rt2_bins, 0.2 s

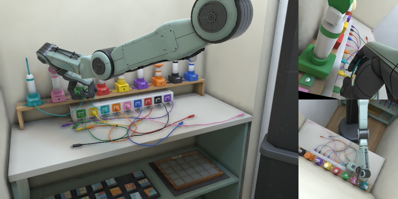R 746 -148 116, 6 -5 -100, -66 -75 0, 7, tips 23 38 129, 24 75 131, 8 53 89, -14 49 79. Base. Camera -130 632 533, 52 -78 -35, -84 -55 -2

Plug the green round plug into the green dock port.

0 130 131 127 126 125 129 234 128 126 128 127 129 128 128 128 128 128 128 128 128 128 128
